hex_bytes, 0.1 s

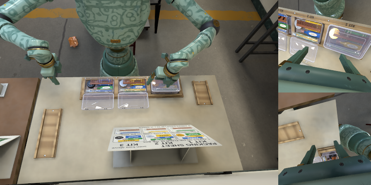R -367 752 453, -1 100 0, -7 0 100, 60. L 149 769 440, -26 96 -1, 96 26 6, 104. Base. Camera 883, 5 89 45, 100 -6 0

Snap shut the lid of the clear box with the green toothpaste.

80080080080080080075570975B8508CC7ED80C0E2800800800
